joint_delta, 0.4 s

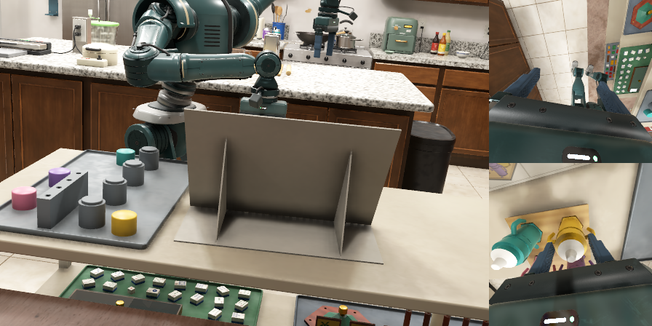R joints 56 60 -54 94 -106 97 93, 468 -367 124, 0 -1 -100, -91 -42 1, 65. L joints -22 127 34 117 123 -80 42, 372 282 310, 0 0 -100, 0 -100 0, 110. Torso joints 449. Base. Camera 1040 -1583 494, -43 85 -29, 88 47 8

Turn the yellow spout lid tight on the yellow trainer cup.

R520504472498510488015500 B500500500
